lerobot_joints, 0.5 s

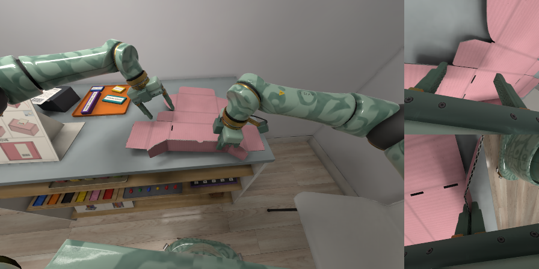R joints 93 25 -87 108 -124 96 -45, 452 -26 54, -2 20 -98, -99 -13 -1, 3. L joints 105 44 -98 84 -97 87 -152, 574 211 78, -3 -33 -94, 30 -90 31, 87. Torso joints 239. Base. Head 6 52. Camera 185 8 446, 62 6 -78, 10 -100 0
{"right_j1.pos": 93.4, "right_j2.pos": 25.4, "right_j3.pos": -86.8, "right_j4.pos": 107.9, "right_j5.pos": -124.3, "right_j6.pos": 96.4, "right_j7.pos": -44.9, "right_grip.pos": 2, "left_j1.pos": 104.7, "left_j2.pos": 44.4, "left_j3.pos": -97.6, "left_j4.pos": 84.2, "left_j5.pos": -96.9, "left_j6.pos": 87.4, "left_j7.pos": -152.2, "left_grip.pos": 79, "t1.pos": 238.6, "forward.pos": 0.0, "left.pos": 0.0, "turn_left.pos": 0.0, "pan.pos": 5.7, "tilt.pos": 51.6}

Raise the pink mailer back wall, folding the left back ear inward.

{"right_j1.pos": 92.6, "right_j2.pos": 26.5, "right_j3.pos": -85.9, "right_j4.pos": 108.5, "right_j5.pos": -123.8, "right_j6.pos": 95.3, "right_j7.pos": -45.1, "right_grip.pos": 0, "left_j1.pos": 97.4, "left_j2.pos": 42.6, "left_j3.pos": -93.2, "left_j4.pos": 70.5, "left_j5.pos": -88.1, "left_j6.pos": 84.6, "left_j7.pos": -163.0, "left_grip.pos": 73, "t1.pos": 238.6, "forward.pos": 0.0, "left.pos": -0.1, "turn_left.pos": 0.0, "pan.pos": 5.8, "tilt.pos": 51.6}
